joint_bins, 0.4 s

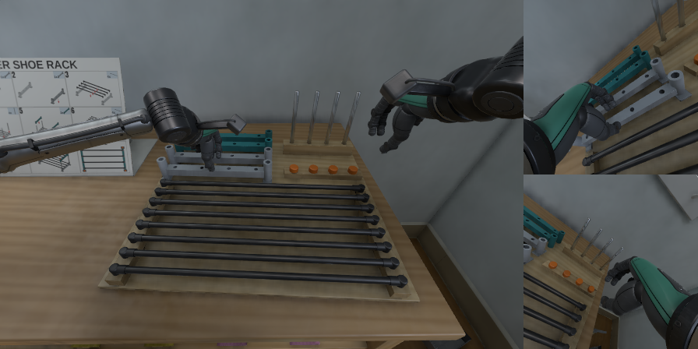R joints 74 64 -43 125 50 -81 50, 562 -231 179, 26 0 -97, 97 0 26, 30, tips 15 24 124, 24 69 125, 7 69 125, -10 40 66, -22 39 60. L joints 102 45 -89 103 50 -67 64, 633 123 72, 12 -1 -99, -99 4 -12, 30, tips 15 -24 124, 24 -69 125, 6 -70 126, -10 -40 66, -22 -39 59. Torso joints 156. Base. Head 0 27. Camera 198 0 402, 75 0 -66, 0 -100 0

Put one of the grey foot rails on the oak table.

128 128 128 128 128 128 128 80 128 128 128 128 128 128 128 128 128 128 128 128 128 128 128 118 127 125 126 119 134 132 55 128 125 128 128 132 128 128 133 127 128 128 128 128 128 128 128 128 128 128 128 128
